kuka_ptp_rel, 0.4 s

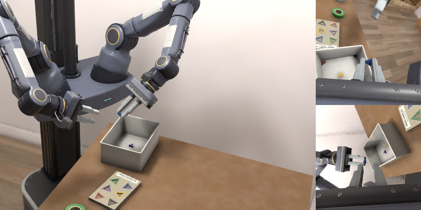R joints 26 29 9 94 37 71 -32, 480 -184 213, 7 87 -49, -2 -49 -87, 23. L joints 13 45 37 99 10 39 -63, 456 -53 171, -7 -77 -63, -93 -17 32, 15. Torso joints 500. Camera 1614 -836 1077, -66 54 -53, 60 80 6

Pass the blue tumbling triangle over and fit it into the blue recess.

R: PTP_REL {A1 4.27, A2 9.35, A3 4.59, A4 -0.64, A5 10.48, A6 2.03, A7 -8.04}
L: PTP_REL {A1 6.70, A2 7.88, A3 3.53, A4 -4.03, A5 15.32, A6 3.23, A7 10.08}
L: GRIP(0.0)
